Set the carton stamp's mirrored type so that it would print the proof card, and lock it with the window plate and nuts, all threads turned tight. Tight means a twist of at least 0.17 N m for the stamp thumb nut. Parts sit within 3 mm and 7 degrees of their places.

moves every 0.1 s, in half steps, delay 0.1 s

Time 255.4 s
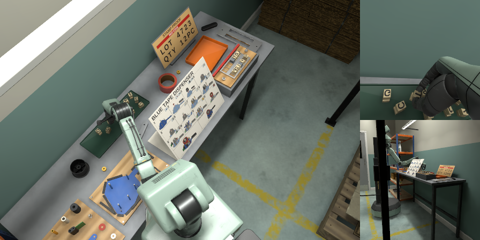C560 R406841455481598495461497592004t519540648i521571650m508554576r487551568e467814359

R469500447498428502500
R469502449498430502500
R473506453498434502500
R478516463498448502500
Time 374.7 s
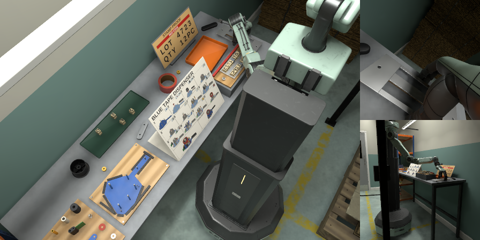C560 R582854600500600499558501582090t519503649i531614651m508611650r486549579e586796489

Ri500493500r500500497
Rm500488499r500500497
Rt500518500r500500497
Rr500501497
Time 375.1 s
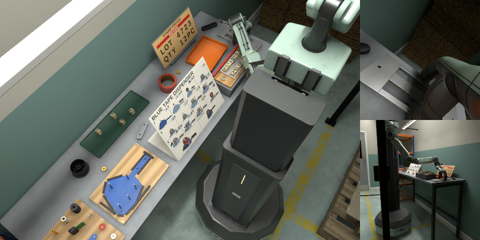C560 R582854600500600499558501582087t520505649i531611650m508610650r486549574e586796489

Rr500501497
R500496500
R500476500r500501497
R500448498
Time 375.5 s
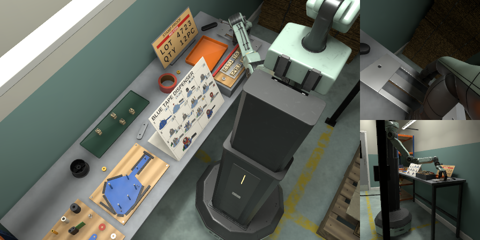C560 R582853600500600499558501582087t520505649i531611650m508610650r486550571e586796489

R499422494502496500500
R497406488500492500500r500501498
R497400476500484500500
R494404465500474498500
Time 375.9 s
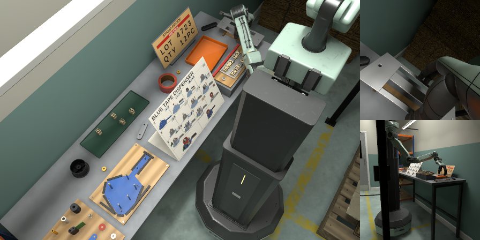C560 R581835599500600500554500584087t520505649i531611650m508610650r486551568e586796488

R491420449500464498500
R488434438502458498500
R485456430502452500500
R484470424502446500500
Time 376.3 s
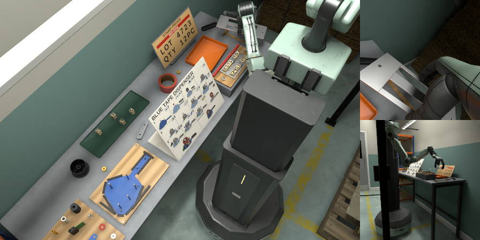C560 R579818587501600503528497596087t520505649i531611650m508610650r486551567e589801482

R486486420502444500500
R486496420502444500500
R484504420502444500500
R484510420502444500500
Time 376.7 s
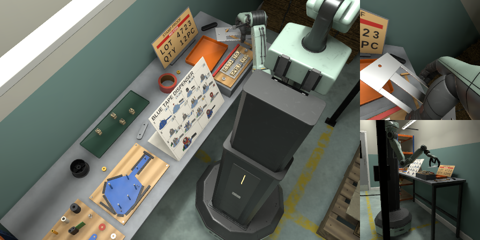C560 R576816572500600506492494599087t520505649i531611650m508610650r486551567e594809469

R484516422502444502500
R484518422500444504500
R486520420500444504500
R486522420502444502500
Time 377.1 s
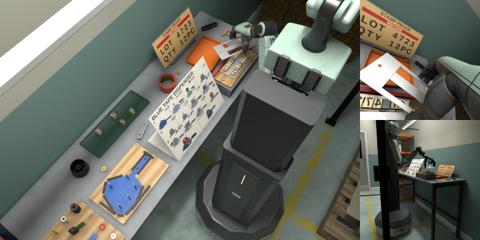C560 R573818554497600508451491587087t520505649i531611650m508610650r486551567e598814456

R486526426502448504500
R487532434500454504500
R492538457500470502500
R498540482498486502500
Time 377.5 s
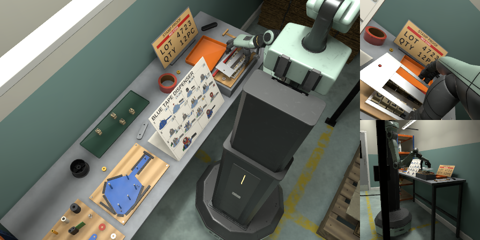C560 R569825537492599508420489559087t520505649i531611650m509610650r486551567e600816447

R499528494
hold
R500500500
hold
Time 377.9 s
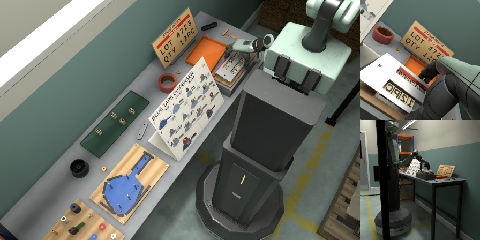C560 R569830536491599507418489556087t520505649i531611650m508610650r486551567e600817443

hold
R500502500502500498500
R500506500505502494500t499517500
R500506500
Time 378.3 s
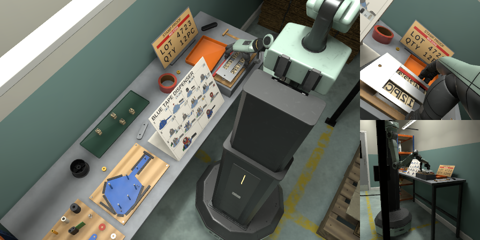C560 R569830536492599508418489557087t520505649i531611650m508610650r486551567e600817443

R498504500502500498500
hold
R498502502
R498502502
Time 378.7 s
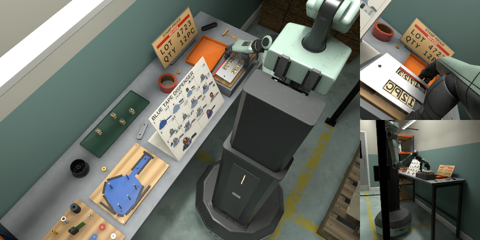C560 R569831536493599509418489557087t519505649i531611650m508610650r486551567e600817442

R500502500
R502502498
hold
R500500500
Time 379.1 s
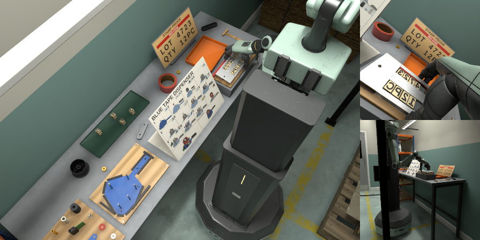C560 R569832536493599509418489557087t519505649i531611650m508610650r486551567e600817441

hold
R500500500
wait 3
R500500500
R498502500
hold
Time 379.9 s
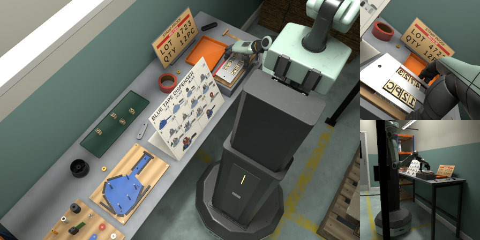C560 R569832536493599509418489557087t519505649i531611650m508610650r486551567e600817441

R500502498
hold
R500502500500500502500
hold
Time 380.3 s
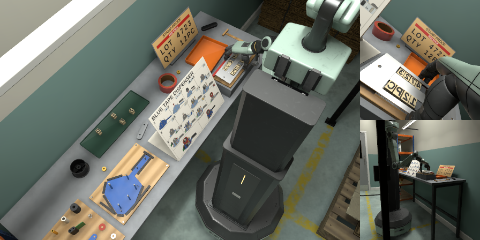C560 R569833536493599509418489557087t519505649i531611650m508610650r486551567e600817441

hold
hold
hold
R498498500500500498500t501517500
R498500502
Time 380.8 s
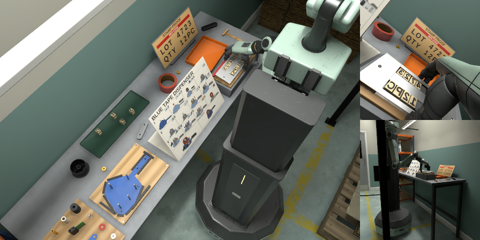C560 R569833536493599509418489557087t519505649i531611650m508610650r486551567e600817441

R500502502
R500504500
R500506500498500498500
hold
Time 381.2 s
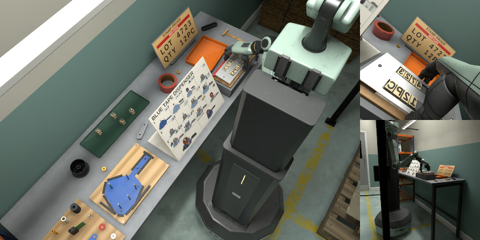C560 R569834536494599509418490557087t520504649i531611650m508610650r486551567e600817441

R500502500498500498500
hold
R500504500
hold
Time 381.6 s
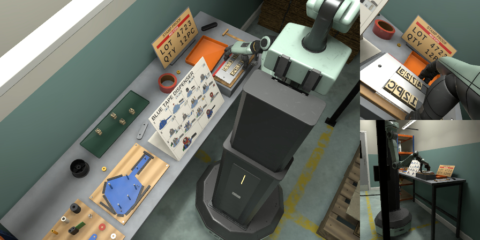C560 R569834536495600508418491557087t520504649i531611650m509610650r486551567e599817441

hold
Rt500509500i500497500m500495500
Rt500499500i500499500m500499500
Ri500501500m500501500
hold
Rt500501500i500502500m500502500
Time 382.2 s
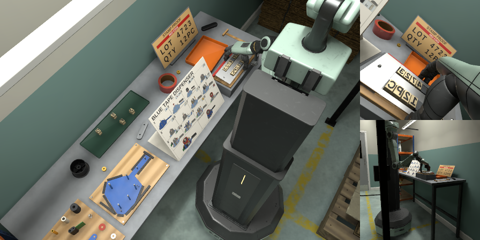C560 R569834536495600508418491557090t520502649i531611650m509610649r486551567e599817441

Rt500500501i500502500
Rt500495500i500506500m500507500r500500501
Rt500493500i500507500m500509501r500498506
Ri500504500m500509501r500497508
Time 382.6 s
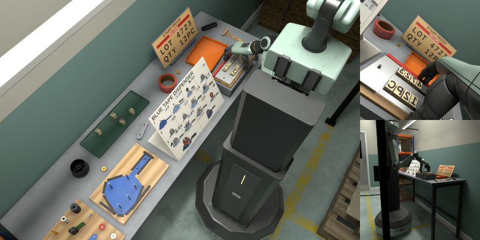C560 R569834536495600508418491557097t520499649i531617650m509614649r486551568e600817441

Rr500498508
R500492500i500498500m499501500r500499506
R500470500m500498500r500500504
R500456500m500497500
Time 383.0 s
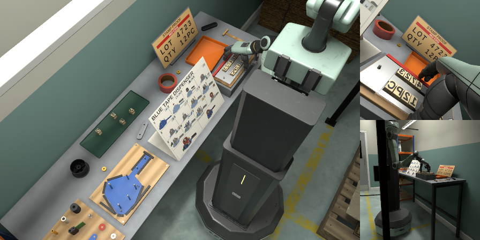C560 R569833536495600508418492557105t520495649i531618650m508620650r486548578e599817442

R500452500r500500501
R500464500r500500501
R500484500
hold
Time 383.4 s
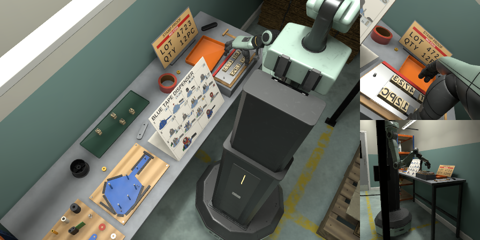C560 R569824536495600508418492557104t520495649i531617650m508618650r486548579e599816446

hold
Ri500501500m500499500
Rt500498500i497503500m499483498
Rt500495499i493505499m498451480
Rt500494499i492506499m499444457
Rt500495499i493504499m501460446
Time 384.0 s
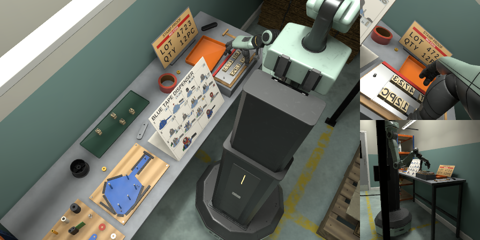C560 R569824536495600508418492557095t519492649i527621650m507593645r486548580e599816447

Rt500497499
Ri498500500
Rm500499496
hold
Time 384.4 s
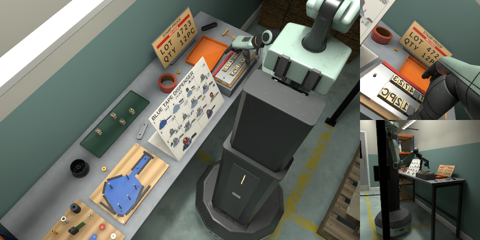C560 R569824536495600508418492557082t519487647i520623649m508553591r486548580e599816447

Rt500503501m500500499
R486502501498494500500t500509501i500496501
R464508502498486498500t500512501i500493501
R435516505498478498500t500512500i500491501
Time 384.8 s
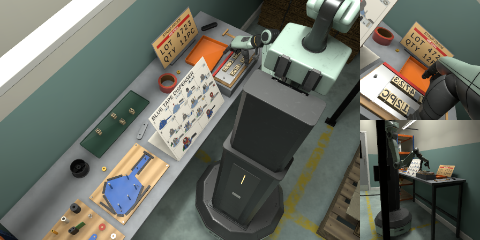C560 R566825536495600507416492554074t520494649i520622649m508553590r486548580e599816447

R409522509498468500500t500510500i500491500
R393526509498462500500t500510500i500490500
R387528508498460498500t500509499i499490500
R384528510498460498500t500510493i499490498
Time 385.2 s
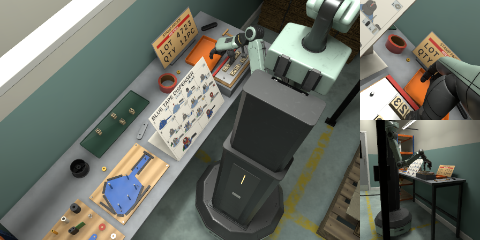C560 R549829537496600504407495535057t520506649i520610650m508553590r486548580e595814455

R380540510498458500500t502516488i500490492
R380536512500458502500t501510485i501490486
R382530510500460502500t501506488i502491484
R391528507500462500500t501507492i502492489
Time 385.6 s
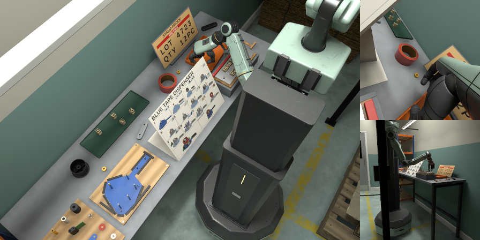C560 R523836539498600501400498504035t521519636i520595641m508553590r486548580e584809467

R403528504500466500500t502508496i502492495
R411532507500468500500t501504499i501497499
R423538506500472500500t500501500i500496500
R435542505502478500500t500499500i500498500
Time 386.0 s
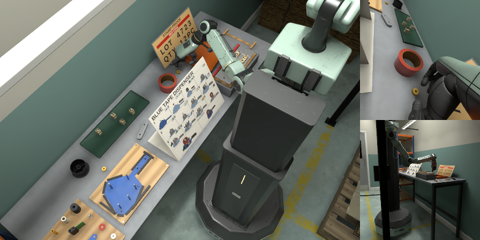C560 R498844540500600499403500474023t522527629i523585630m508553590r486548580e570799479

R453542503502484500500t500502500
R476542501502492502500t500501500i500499500
R494532501t501505499i501495499m500500497r500500498
R502514502t500502500i500499500m500500499r501500500
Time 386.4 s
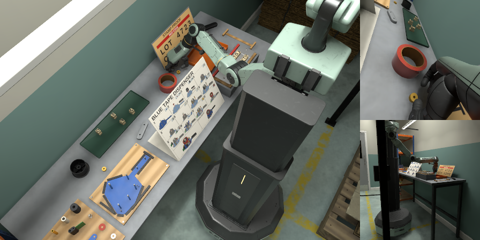C560 R490852541501600499406501465021t522528629i523583630m508553590r486548580e563792484

Ri500501500m500500501r500500501
Rr500500501
hold
hold
R502508498
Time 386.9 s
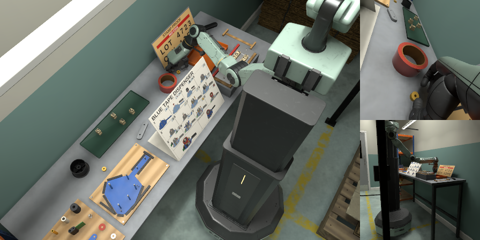C560 R490854541500600500406500465018t522530629i523582630m508553590r487548580e563792484

R502514498
R502518498
R500516500
R500516500
